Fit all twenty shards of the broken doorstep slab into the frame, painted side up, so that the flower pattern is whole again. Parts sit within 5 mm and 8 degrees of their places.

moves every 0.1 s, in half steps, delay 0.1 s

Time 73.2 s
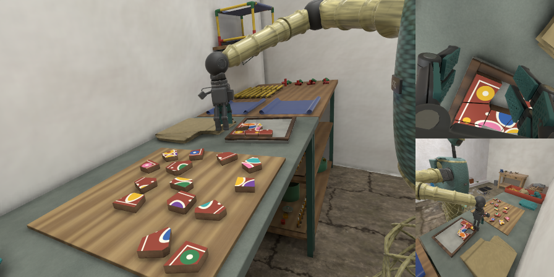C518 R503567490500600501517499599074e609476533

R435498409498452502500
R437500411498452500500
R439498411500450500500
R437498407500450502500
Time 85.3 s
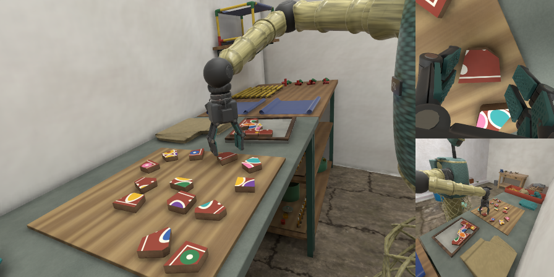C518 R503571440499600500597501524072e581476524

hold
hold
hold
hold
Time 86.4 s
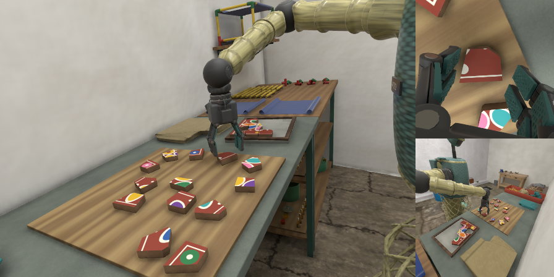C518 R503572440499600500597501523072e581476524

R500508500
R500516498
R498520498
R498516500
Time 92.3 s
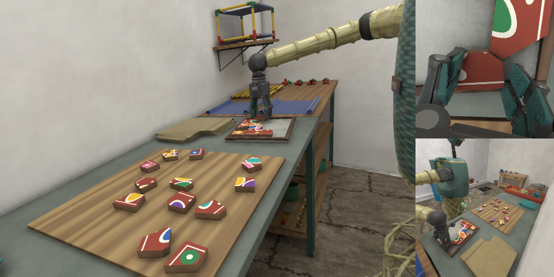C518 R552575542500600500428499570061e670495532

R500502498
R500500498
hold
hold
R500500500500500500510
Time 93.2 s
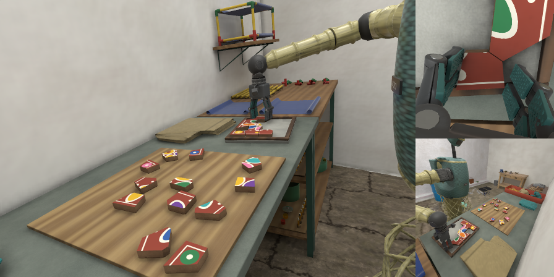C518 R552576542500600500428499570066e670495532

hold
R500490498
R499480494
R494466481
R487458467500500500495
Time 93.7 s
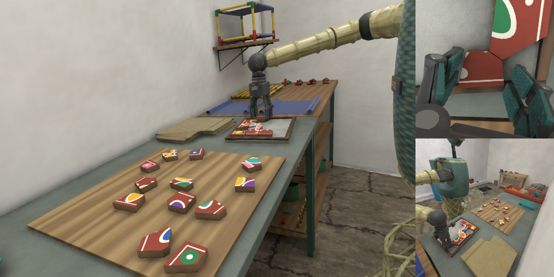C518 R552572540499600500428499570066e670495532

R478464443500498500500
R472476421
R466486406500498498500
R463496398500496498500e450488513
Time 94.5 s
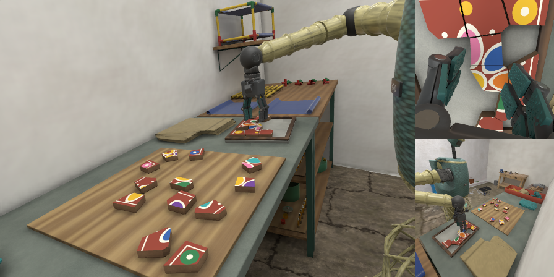C518 R538566504500600501426499567061e654488535

R463500394500498500500e417474505
R463500396500496500500
R461498395
R463500394498498500500
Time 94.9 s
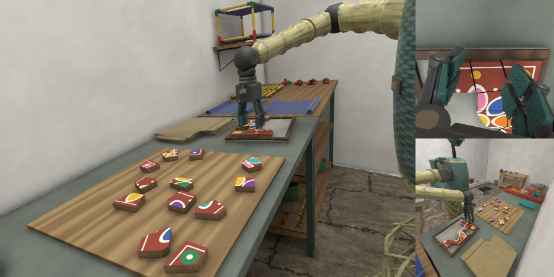C518 R529566478500600501424499565061e630481536

R461500395498496500500
R461500395
R461498393498498502500e396484479
R463498396498496502500e392490471
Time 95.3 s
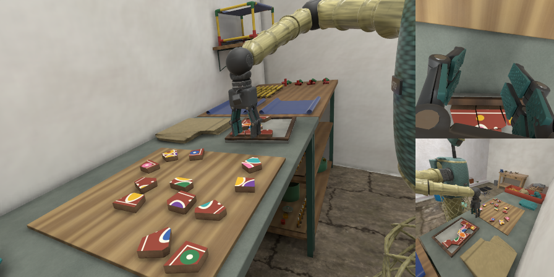C518 R522566457500600501423500564061e612477533

R463500396e389488464
R461500395500498500500e386488458
R461498395500498500500
R463500396498496500500
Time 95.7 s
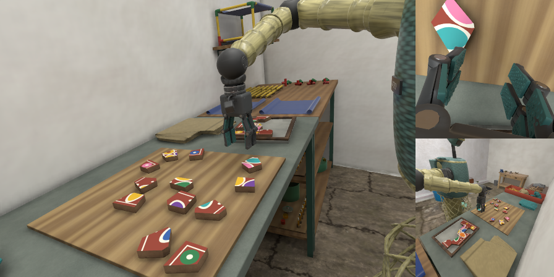C518 R512566431500600501422500562061e580473523

R463500396498496502500
R461500395e400498437
R461498395500498500500e402502433
R463498396500496500500
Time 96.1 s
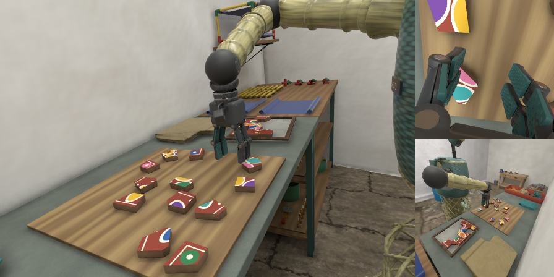C518 R504566408500600501420500560061e557472508

R463500396498496502500
R463500396498496502500
R463500396e422506419
R463500396500498500500e426510418
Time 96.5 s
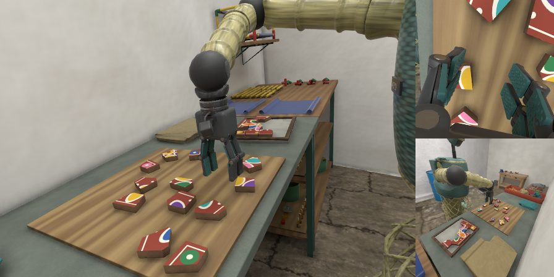C518 R497566387500600501419500558061e542471495

R463498396500496502500e431508412
R463500396498496502500
R463502396
R461504397500498502500
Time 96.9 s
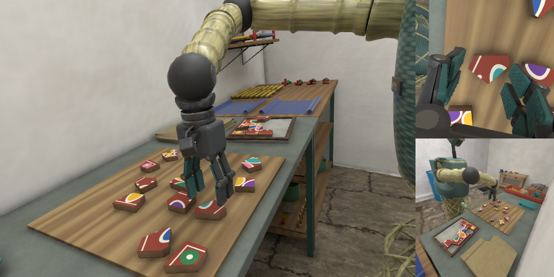C518 R487566361500600500417500556061e523473470

R464508404500496502500
R469514412
R475516429e470524439
R480514446498498502500
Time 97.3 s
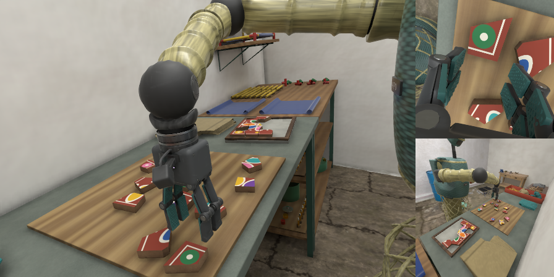C518 R480569342500600501416500555061e514477451

R486510464
R492506479
R497502492500500500500
hold
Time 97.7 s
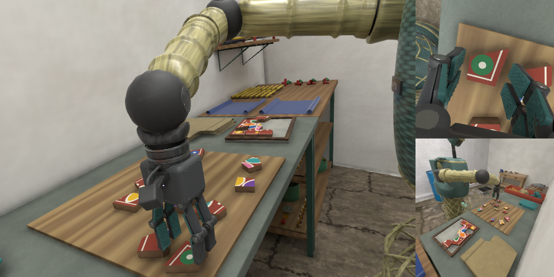C518 R478571336500600500416500554061e512479446

R500500500
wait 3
R500500502
R502502502
R502502502
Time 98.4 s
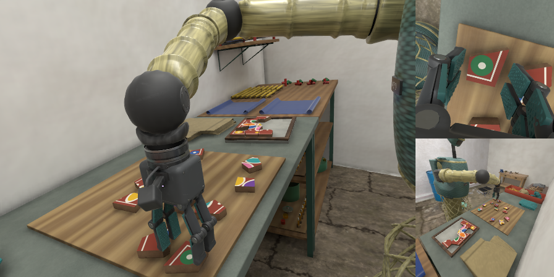C518 R478571336500600500416500554061e512479446

hold
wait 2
R500502500
R500506500
R500512498500498500500
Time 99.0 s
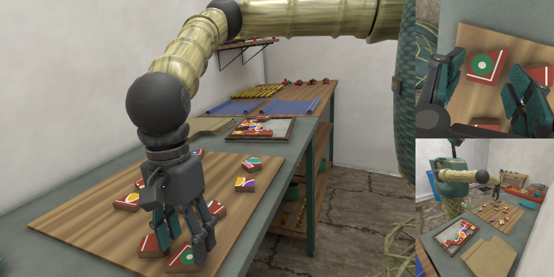C518 R478572337500600500416500554061e512479446

R500516498
R502514500
R502510500
hold
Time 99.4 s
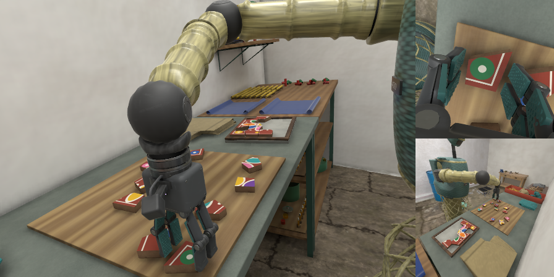C518 R478574336500600500415500553061e512481446

hold
hold
R500500500
R500500500500500500477
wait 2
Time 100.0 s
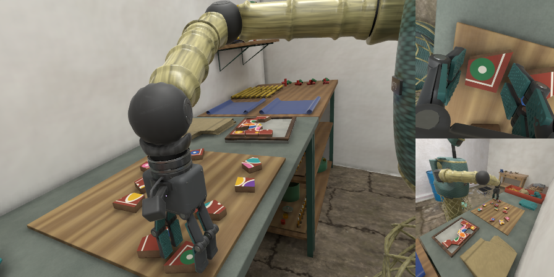C518 R478575336500600500415500553053e512481446

hold
hold
hold
R500492500
R500480502
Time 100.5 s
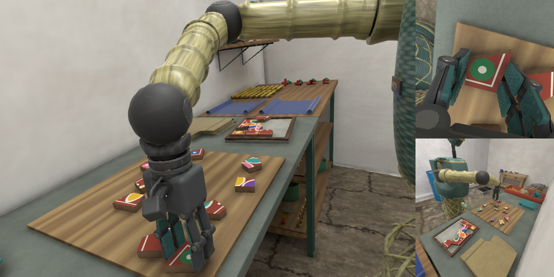C518 R478574336500600500415500553049e512481446

R503462510
R508450521
R514458544
R519472564500498500500
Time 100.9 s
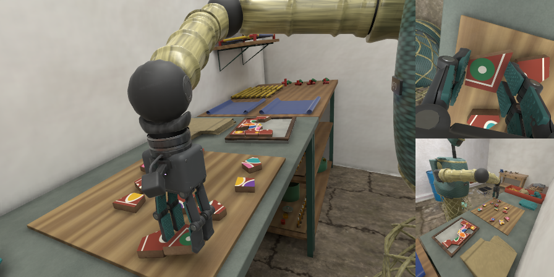C518 R480565342500600500415500553049e515475452

R523486583
R528496595500498498500e543496589
R530500602e549498592
R529500604502498500500e553494588
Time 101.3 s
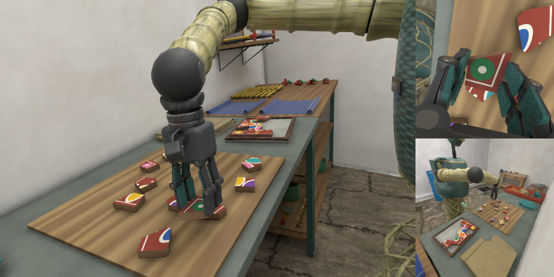C518 R485564359500600499415500552049e521473466

R530498602502498500500e559496591
R532500600500498498500
R531500604500498498500
R529500604
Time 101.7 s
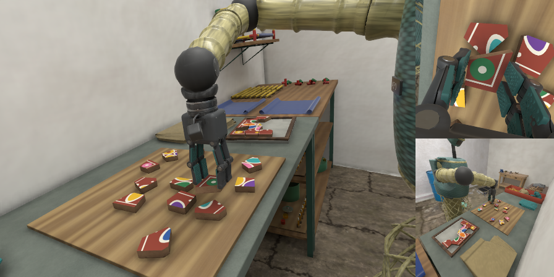C518 R493564385500600499414500551049e538472491

R530498602502498500500
R530500600e579502575
R530498600502498498500e581504571
R530500602500498498500e585506567
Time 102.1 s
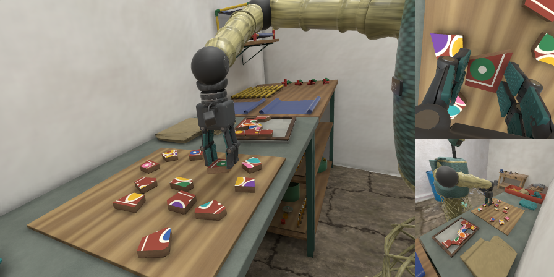C518 R499564404499600500413499550049e551472504

R530500602500498500500e592506566
R532500602502498500500e594504560
R532498602e595506554
R530498600502498498500
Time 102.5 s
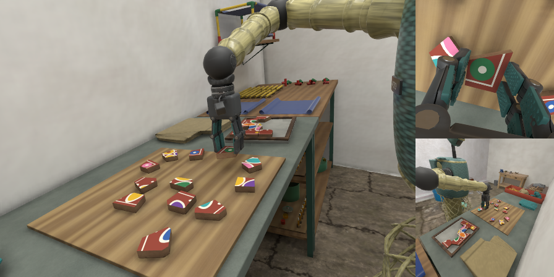C518 R506564427499600500412499548049e572473518

R530498600
R530500600500498500500
R530500602500498500500e599516535
R530498600502498500500e597518530
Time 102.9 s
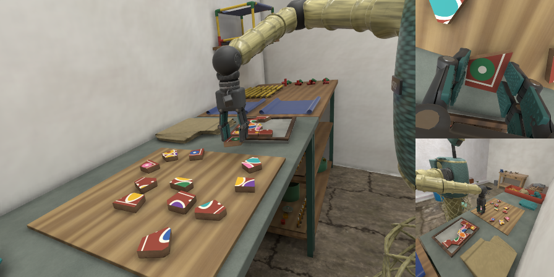C518 R513564453499600500411500546049e600476531

R530498602502498498500e592516524
R530498602502498498500e590516520
R528500599502498500500
R530500600502498500500
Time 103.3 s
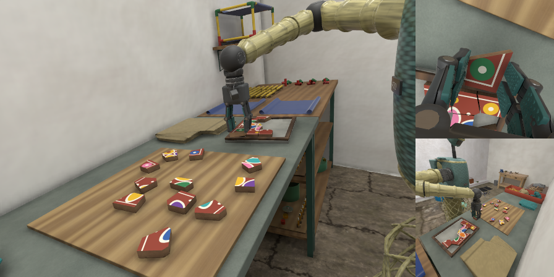C518 R520564476500600500411499545049e621480535

R530498602
R530498602500498500500
R530498600500496500500
R530498600
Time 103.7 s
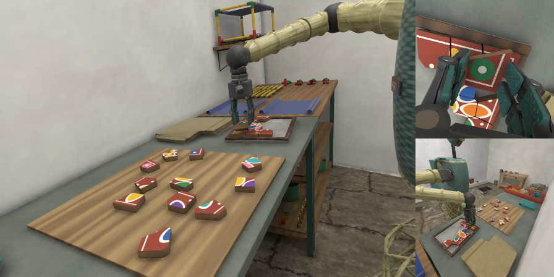C518 R526564496499600500410500544049e635483536

R528498599
R528498599502498500500e555524498
R530500600
R530504600502498500500
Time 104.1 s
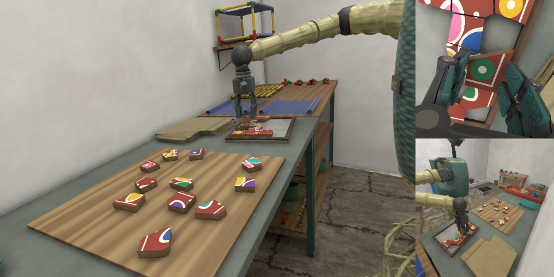C518 R532564518499600500409500542049e649487536

R526508593
R525510585502498498500
R521512569
R515512552
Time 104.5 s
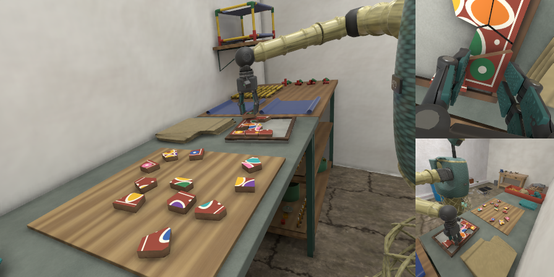C518 R539566538500600500409500541049e657490535

R509508533
R504504519
R501500508
hold
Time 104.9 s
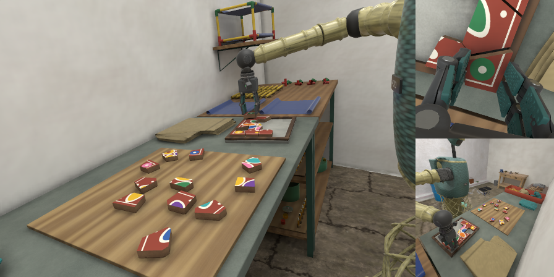C518 R541569546500600500409500541049e659491535

R500498498
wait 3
R498496496
hold
hold
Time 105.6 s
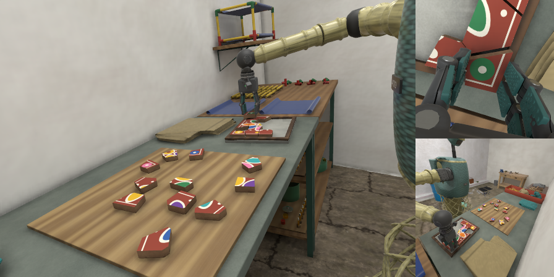C518 R541568545500600501409500541049e659490535

hold
R498500498
R498502498
R498506498
R500508498
R500508498
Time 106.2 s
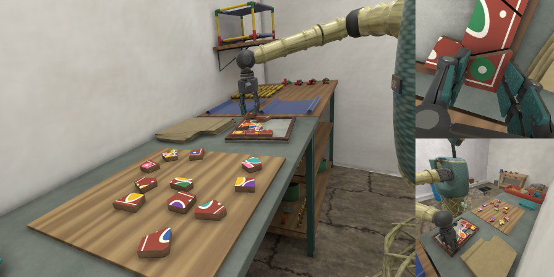C518 R540570545500600501409500541049e658491535

R500508498
R500510498
R500510500
R500508500
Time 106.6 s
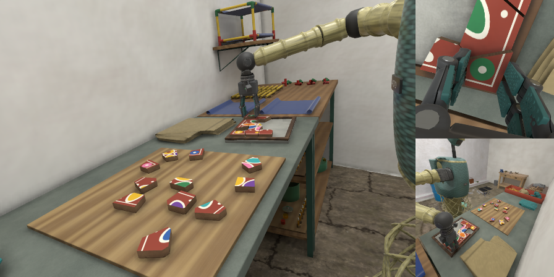C518 R540572545500600501409500541049e658491535

R500506498
hold
R500500498
hold
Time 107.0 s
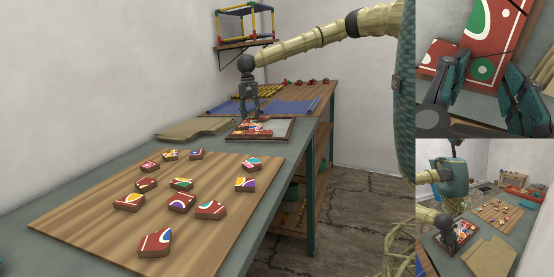C518 R540574545500600500409500541049e657491535

hold
hold
R500498500500498500510
R500498498500498500505
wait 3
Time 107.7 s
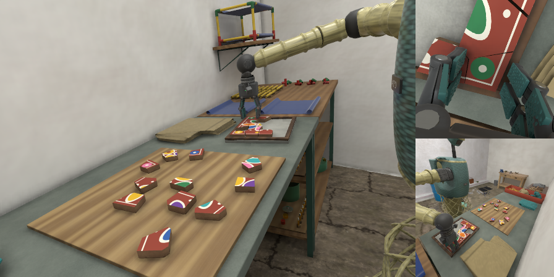C518 R540573545500600500408500540059e658491535

hold
hold
hold
hold
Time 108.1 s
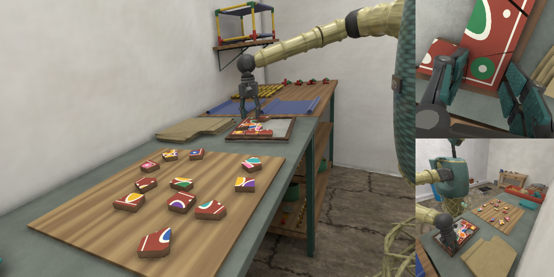C518 R540573545500600500408500540054e658491535

hold
R498494498
R498486496
R496474481
R494468465500500500505
R488472440500498500500
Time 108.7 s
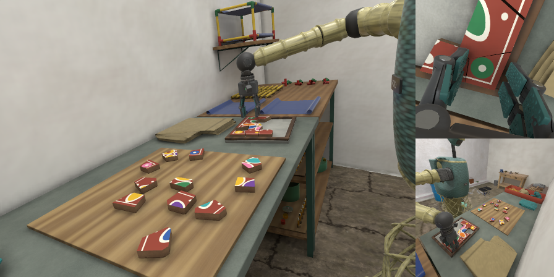C518 R540571544500600500408500540054e658491535

R484482420500496500500
R482492404500496500500
R479496393500494500500e467498505
R477498389500494500500e461494504
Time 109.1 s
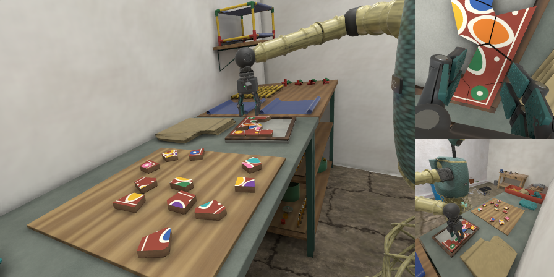C518 R537567527500600501407499538059e655489535

R479500391498496500500e451488503
R477498391498496500500e449488505
R477498389498494500500
R479500389500494500500
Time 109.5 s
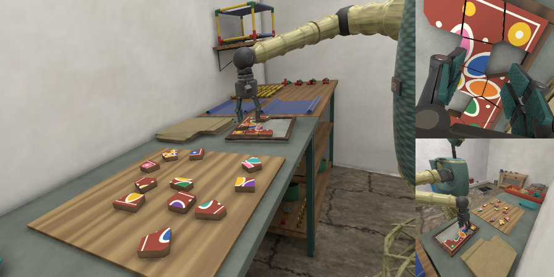C518 R531566500500600501406500534059e642486537

R479500391500494500500
R477500391498496500500
R477500389498496500500
R477500389498494500500
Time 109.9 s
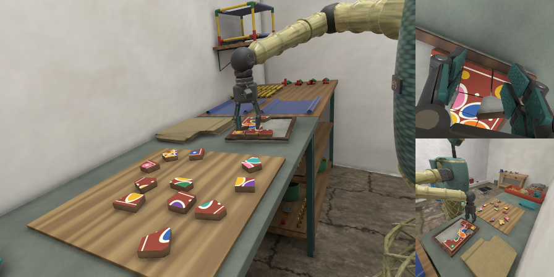C518 R527566476500600501405500530059e624481536

R479498391498494500500e411484487
R479498391498494500500e405492482
R477500391
R475498391498496502500
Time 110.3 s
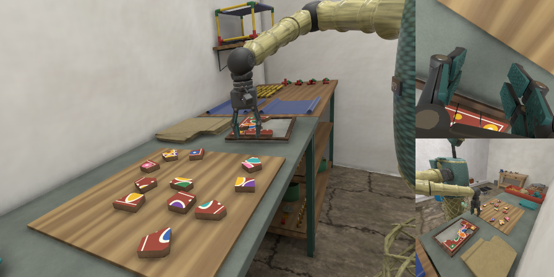C518 R523566455500600501404500526059e608478533

R477500391500494500500
R479500391500494500500e390492456
R477500391498494502500
R477500391498494502500
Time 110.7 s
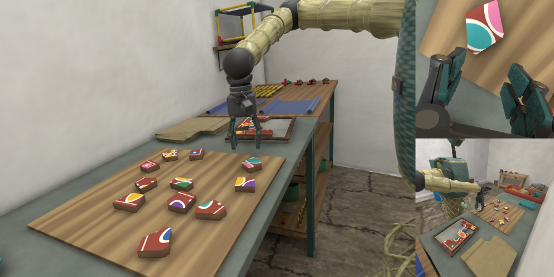C518 R518566430500600501403500523059e583475524

R479504391498496500500
R481508397498496500500e406506440
R481512410498496500500e417512443
R485514428e433510449
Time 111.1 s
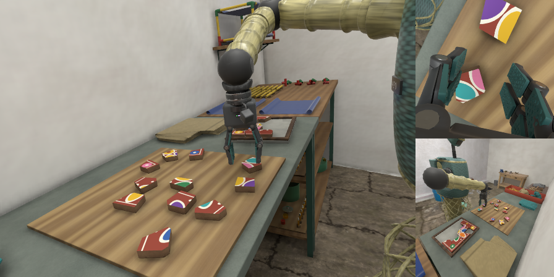C518 R513568404500600501402500519059e556474508

R488514442500498502500e448510458
R492510461500498502500
R494506477
R497502490498498500500
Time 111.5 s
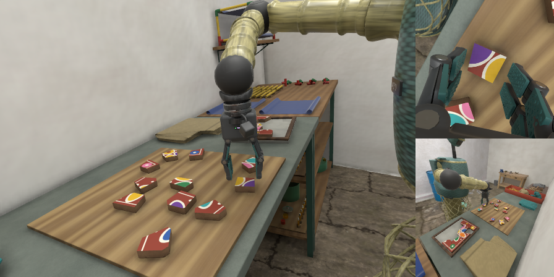C518 R511570394500600501402500517059e548476501

hold
hold
hold
hold
hold
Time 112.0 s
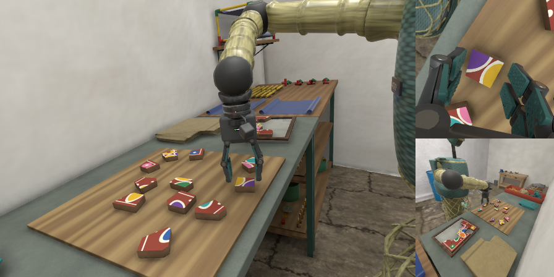C518 R510571392500600500401500516059e547476500

R502502502
hold
hold
hold
R500504500
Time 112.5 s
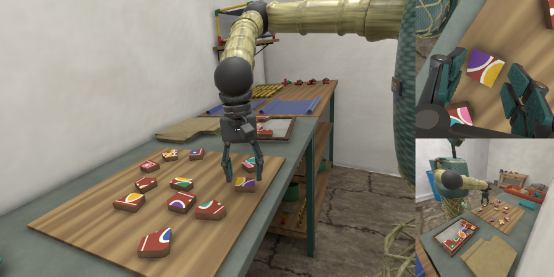C518 R510571393500600500401500516059e547476501

R500508500
R500516500500502500500
R500520500
R500518498
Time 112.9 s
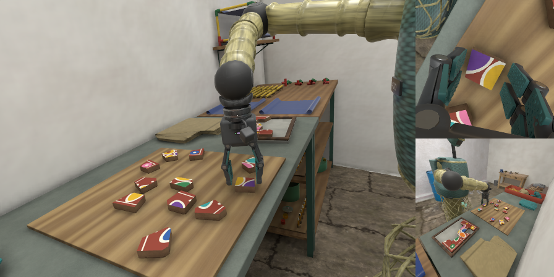C518 R510574393500600500401500517059e546478501

R500512498
hold
hold
R500500500500500500477
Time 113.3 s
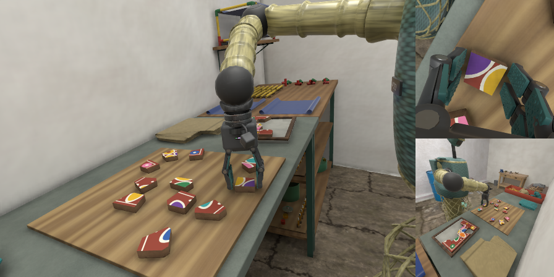C518 R510576393500600500402500517059e546479500

hold
hold
hold
hold
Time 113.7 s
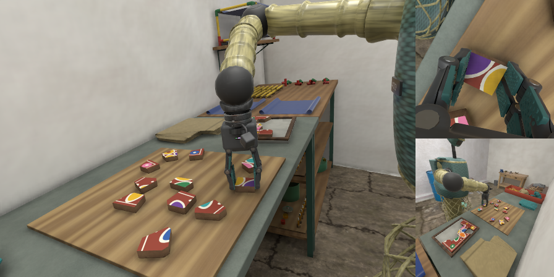C518 R510576393500600500402500517047e546479500

hold
R500490500
R500478502
R503462508
R510452521
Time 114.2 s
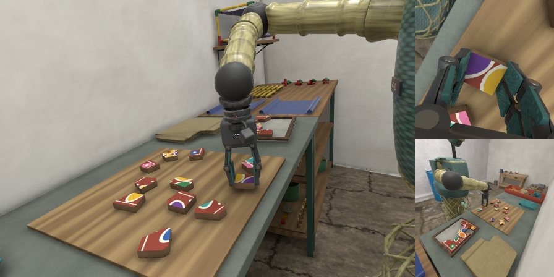C518 R511571394500600500402500517047e548476501

R516458542e547480535
R524472563500502500500e567492553
R529488584500504500500e584496561
R534496596e599502569
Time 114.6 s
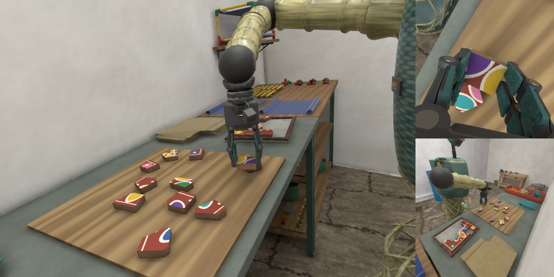C518 R515565404499600500402500518047e557473509

R538498600502502498500e606504565
R537500602502504498500e612506562
R538500600e615508554
R538498600502502500500e618514549
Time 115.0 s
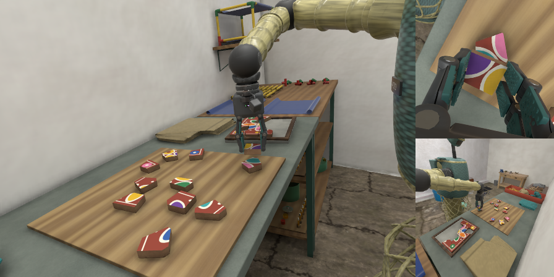C518 R523565427500600500402500520047e581474523

R538500600502504500500
R536500602
R536500600
R538498600502502498500
